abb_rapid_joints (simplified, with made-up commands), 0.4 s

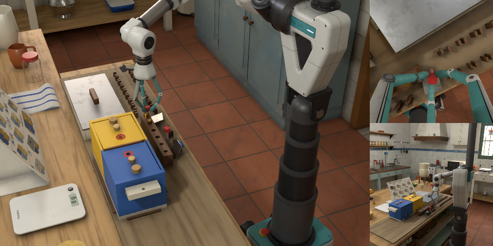R joints 48 86 -68 102 -97 71 -5, 389 -459 69, 0 0 -100, -93 -37 0, 16, tips 0 -13 199, 14 8 199, -13 7 199. Torso joints 423. Base. Camera 1084 1137 1212, -39 -72 -57, -87 48 -2
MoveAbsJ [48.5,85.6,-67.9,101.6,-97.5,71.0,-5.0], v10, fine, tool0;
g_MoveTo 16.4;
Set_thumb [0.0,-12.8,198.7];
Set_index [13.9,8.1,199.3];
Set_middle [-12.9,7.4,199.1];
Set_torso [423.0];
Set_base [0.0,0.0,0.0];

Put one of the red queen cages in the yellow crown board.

MoveAbsJ [53.2,86.2,-62.9,104.4,-95.1,80.9,-4.6], v150, fine, tool0;
g_MoveTo 1.7;
Set_thumb [0.0,-0.3,194.3];
Set_index [-3.6,-2.5,192.7];
Set_middle [4.2,-2.3,192.5];
Set_base [0.0,0.1,0.0];
